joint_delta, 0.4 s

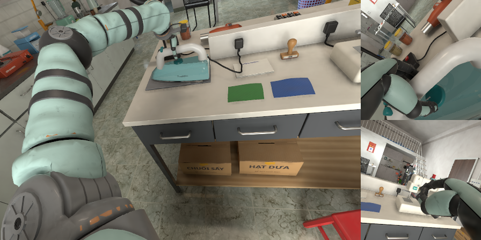R joints 165 63 -147 144 6 -56 -173, 487 -53 209, 38 60 -70, 82 12 55, 0, tips 28 65 79, 24 92 102, 4 34 54. L joints -50 121 49 64 110 -59 61, 548 658 118, 0 0 -100, -67 -74 0, 38, tips 13 -14 104, 18 -66 105, 6 -64 104. Torso joints 125. Camera 197 71 429, 29 64 -71, 76 -60 -23

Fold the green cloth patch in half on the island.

R501500500500500501500500t500500500i500500500m500500500 L500500500500500500500516t500508500i500493500m498491501
